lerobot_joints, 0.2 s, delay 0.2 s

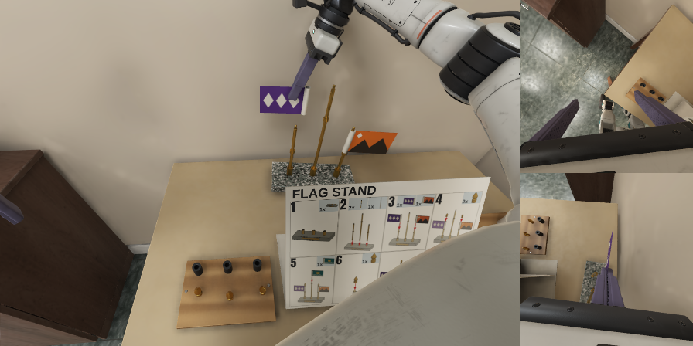R joints 96 47 -81 49 -79 92 -55, 613 -392 307, 18 29 -94, 86 -51 1, 1. L joints 126 50 -102 109 -63 97 -102, 399 222 371, 1 -1 -100, 35 -94 1, 128. Torso joints 393. Base. Head -28 46. Camera 141 -38 603, 61 -33 -72, -47 -88 0
{"right_j1.pos": 95.9, "right_j2.pos": 47.4, "right_j3.pos": -80.5, "right_j4.pos": 49.4, "right_j5.pos": -79.4, "right_j6.pos": 91.6, "right_j7.pos": -55.4, "right_grip.pos": 0, "left_j1.pos": 126.1, "left_j2.pos": 49.9, "left_j3.pos": -102.2, "left_j4.pos": 108.7, "left_j5.pos": -63.4, "left_j6.pos": 97.2, "left_j7.pos": -101.6, "left_grip.pos": 100, "t1.pos": 393.1, "forward.pos": 0.0, "left.pos": 0.0, "turn_left.pos": 0.0, "pan.pos": -28.0, "tilt.pos": 46.1}

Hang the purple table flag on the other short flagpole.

{"right_j1.pos": 95.3, "right_j2.pos": 49.3, "right_j3.pos": -80.3, "right_j4.pos": 55.1, "right_j5.pos": -79.2, "right_j6.pos": 90.7, "right_j7.pos": -51.6, "right_grip.pos": 0, "left_j1.pos": 126.1, "left_j2.pos": 50.0, "left_j3.pos": -102.2, "left_j4.pos": 108.7, "left_j5.pos": -63.4, "left_j6.pos": 97.2, "left_j7.pos": -101.6, "left_grip.pos": 100, "t1.pos": 393.0, "forward.pos": -0.1, "left.pos": 0.0, "turn_left.pos": 0.0, "pan.pos": -27.9, "tilt.pos": 46.0}
